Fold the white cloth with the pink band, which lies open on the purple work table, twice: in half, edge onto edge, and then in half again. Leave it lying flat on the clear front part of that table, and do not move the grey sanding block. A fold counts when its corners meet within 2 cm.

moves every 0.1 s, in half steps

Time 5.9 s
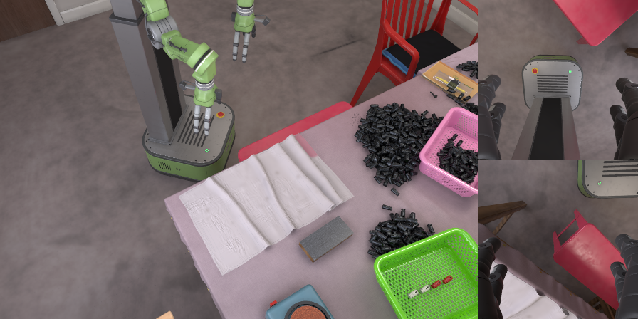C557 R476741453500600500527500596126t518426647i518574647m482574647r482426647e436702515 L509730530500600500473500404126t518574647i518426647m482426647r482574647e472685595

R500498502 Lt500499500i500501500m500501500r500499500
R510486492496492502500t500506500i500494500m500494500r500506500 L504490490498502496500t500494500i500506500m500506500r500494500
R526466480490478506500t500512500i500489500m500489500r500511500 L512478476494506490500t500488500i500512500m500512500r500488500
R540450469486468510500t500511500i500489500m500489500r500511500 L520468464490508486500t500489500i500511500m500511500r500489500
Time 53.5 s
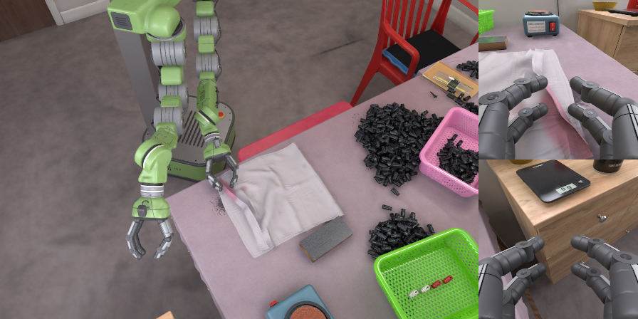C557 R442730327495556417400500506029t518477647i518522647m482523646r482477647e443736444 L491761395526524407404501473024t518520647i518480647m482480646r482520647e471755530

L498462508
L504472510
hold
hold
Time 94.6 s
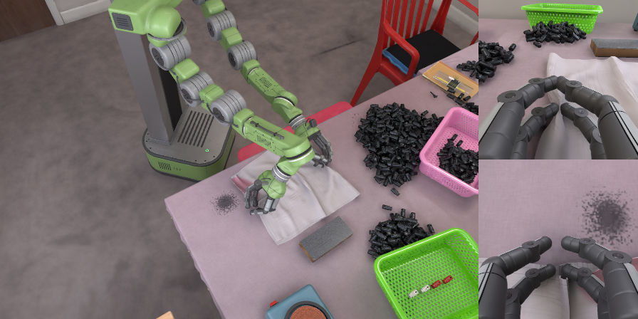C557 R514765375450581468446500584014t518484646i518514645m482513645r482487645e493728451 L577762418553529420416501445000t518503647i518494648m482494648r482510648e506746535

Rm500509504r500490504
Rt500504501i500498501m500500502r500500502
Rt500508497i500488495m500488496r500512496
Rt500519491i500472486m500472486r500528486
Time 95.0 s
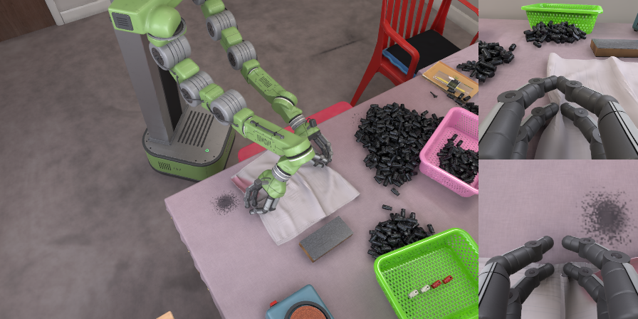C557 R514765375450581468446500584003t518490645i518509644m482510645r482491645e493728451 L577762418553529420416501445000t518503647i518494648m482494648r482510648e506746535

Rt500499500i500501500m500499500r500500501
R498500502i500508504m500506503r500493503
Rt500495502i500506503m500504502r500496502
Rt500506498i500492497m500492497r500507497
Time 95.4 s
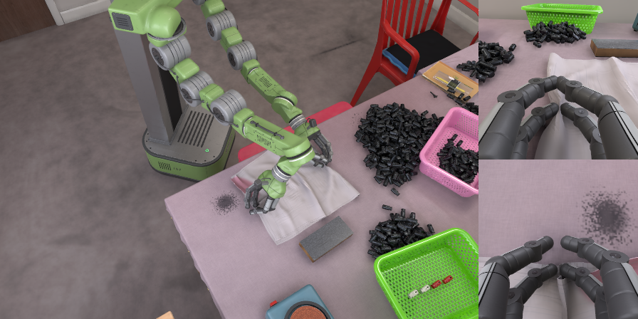C557 R514765375450581468446500584007t518488646i518511646m482509645r482491645e493728451 L577762418553529420416501445000t518503647i518494648m482494648r482510648e506746535

Rt500517492i500475487m500478488r500522488
Rt500526485i500465476m500466477r500534477
Ri500469478m500466477r500534477
Rt500520489i500473483m500470481r500530481
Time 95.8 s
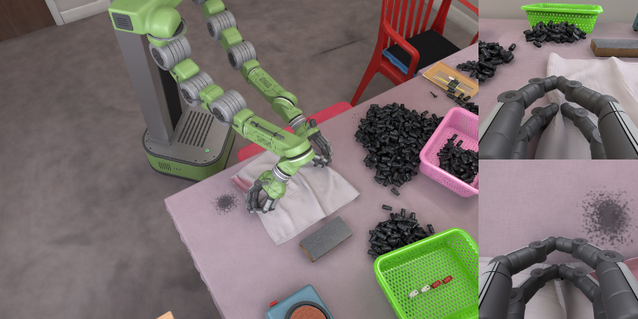C557 R514765375450581468446500584000t518493644i518503643m482505643r482495643e493728451 L577762418553529420416501445000t518503647i518494648m482494648r482510648e506746535

Rt500520488i500473482m500471481r500529481
Rt500526483i500466474m500464473r500536473
Rt500499503i500502504m500506503r500493503
hold
Rt500500502i500501503m500506503
Rt500505500i500496501
Rt500506500i500495500
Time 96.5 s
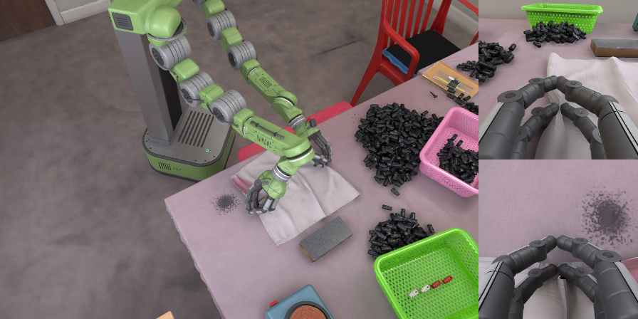C557 R514765375450581468446500584000t518492647i518506647m482507645r482492645e493728451 L577762418553529420416501445000t518503647i518494648m482494648r482510648e506746535

Rt500507499i500494499
Rt500508496i500489495m500496499r500504499
R498498502t500522487i500470481m500477488r500523488
R498496502t500532478i500456465m500463474r500537474
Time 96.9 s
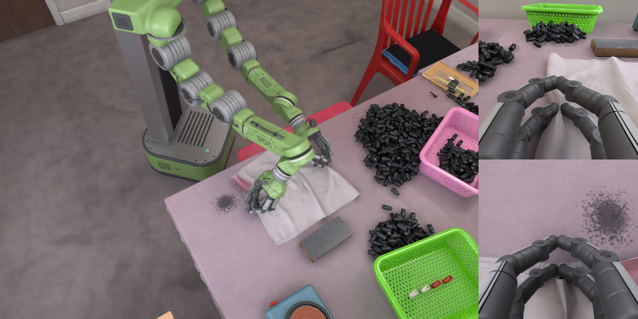C557 R514765375450581468446500584000t518494648i518505648m482506644r482493644e493728451 L577762418553529420416501445000t518503647i518494648m482494648r482510648e506746535

R498492502t500535474i500452458m500461469r500539469
R498486504r500539470
R498478504t500534475i500453459r500538470
R498474504
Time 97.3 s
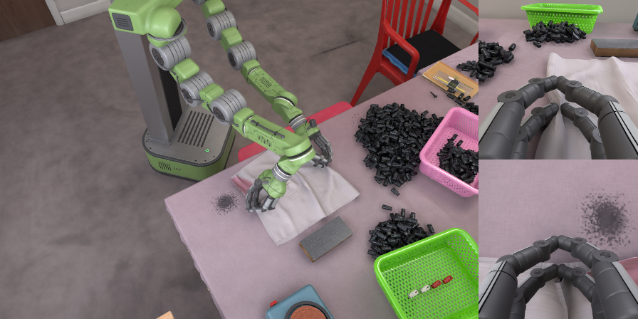C557 R514763375450581468446500584000t518496646i518505647m482504644r482495643e493727451 L577762418553529420416501445000t518503647i518494648m482494648r482510648e506746535

R496472504
R498478504
hold
R498496502
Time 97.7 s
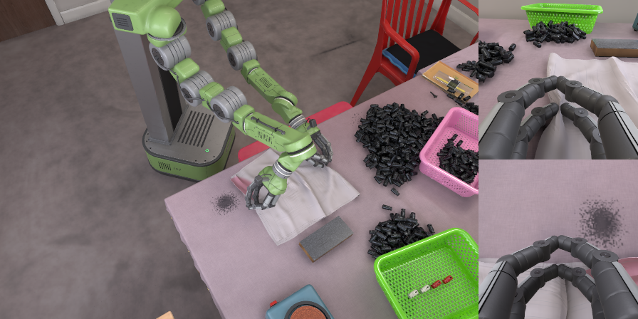C557 R514759375450581468446500584000t518496646i518505647m482504644r482495643e494724451 L577762418553529420416501445000t518503647i518494648m482494648r482510648e506746535

hold
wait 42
R498494504t500533476m500462470r500538471
R498492504t500524483i500463472m500472480r500529480
R498492504t500501495i500491491m500496496r500505496
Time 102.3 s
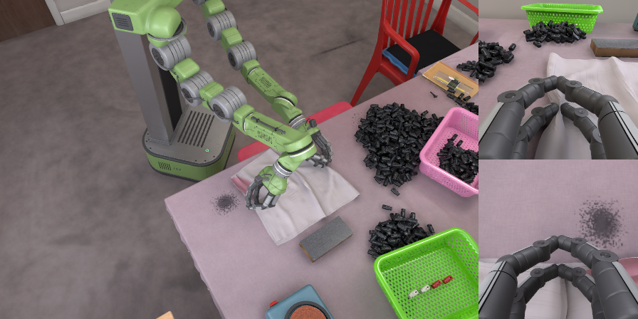C557 R514758375450581468446500584000t518496646i518505647m482504644r482495644e494723451 L577762418553529420416501445000t518503647i518494648m482494648r482510648e506746535

Rt500482500i500516499m500517503r500484503
Rt500481501i500521500m500520503r500480503
hold
hold
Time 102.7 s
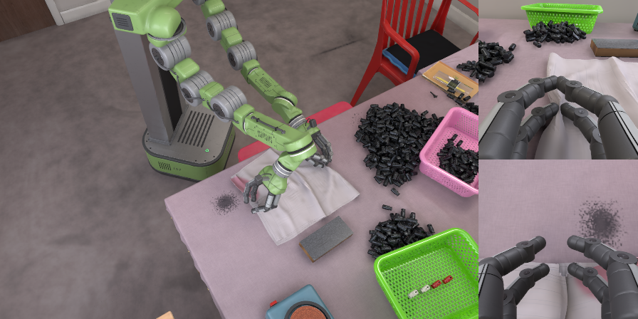C557 R514758375450581468446500584023t518479646i518518646m482519646r482481646e493723451 L577762418553529420416501445000t518503647i518494648m482494648r482510648e506746535

hold
hold
hold
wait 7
R496506504
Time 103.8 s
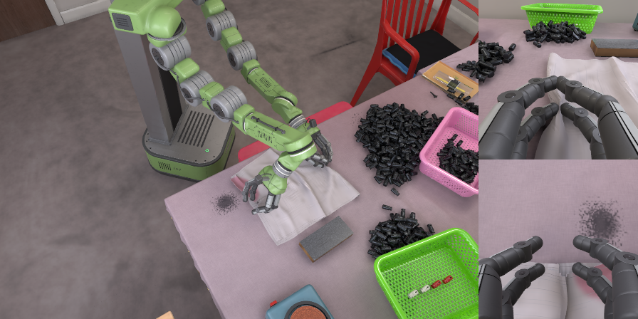C557 R514758375450581468446500584034t518475647i518525646m482525647r482475646e493723451 L577762418553529420416501445000t518503647i518494648m482494648r482510648e506746535

R494516506502500502500
R492522508
R492518508
R494514506
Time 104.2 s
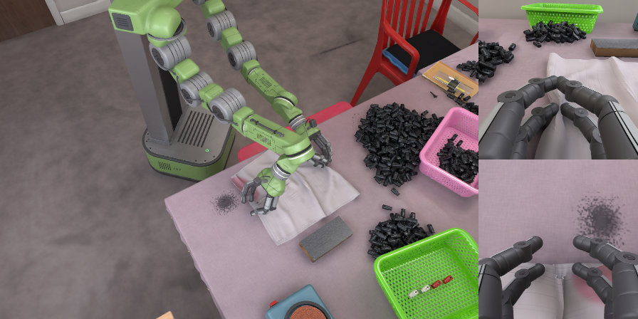C557 R513763376450581469446499584034t518475647i518525646m482525647r482475646e493726451 L577762418553529420416501445000t518503647i518494648m482494648r482510648e506746535

R496510504
R498510504
R498508504
hold
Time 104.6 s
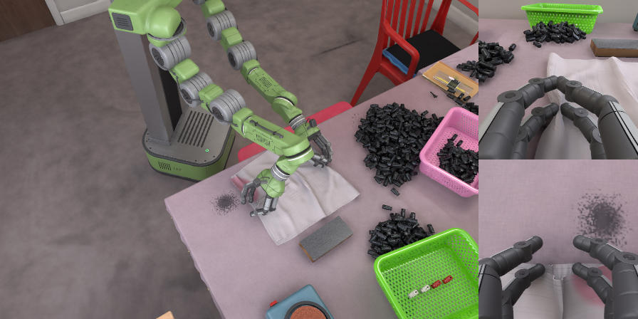C557 R513764376450581469446499584034t518475647i518525646m482525647r482475646e493728451 L577762418553529420416501445000t518503647i518494648m482494648r482510648e506746535

R498504504502500500500
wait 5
Rr500500501
hold
hold
Rr500499501
hold
R498502504500500500500
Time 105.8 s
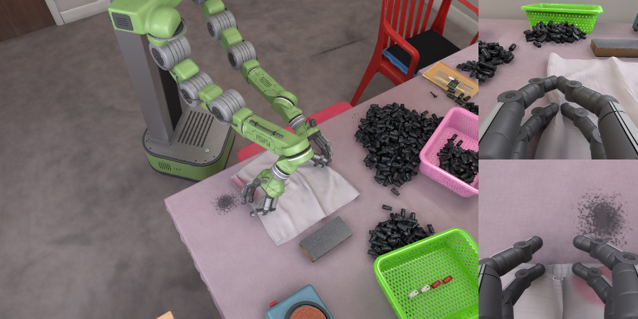C557 R513764376450581469447499584034t518475647i518525646m482525647r482475646e493728451 L577762418553529420416501445000t518503647i518494648m482494648r482510648e506746535

Rt500502500i500498500m500498500r500502501
Rt500507498i500491498m500490498r500509498
Rt500516494i500478492m500478492r500522492
Rt500524490i500468486m500468485r500533485
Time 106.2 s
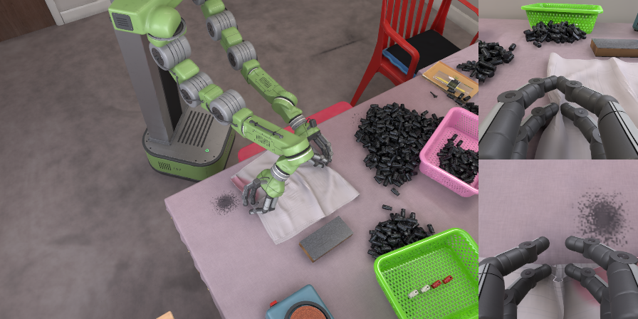C557 R513765376450581469446499584008t518487643i518511642m482510642r482489642e493729452 L577762418553529420416501445000t518503647i518494648m482494648r482510648e506746535

Rt500525488i500467482m500467481r500535481
Rt500491505i500513507m500511506r500489506
R498496504m500515507r500486507
Ri500512507m500515507r500486507
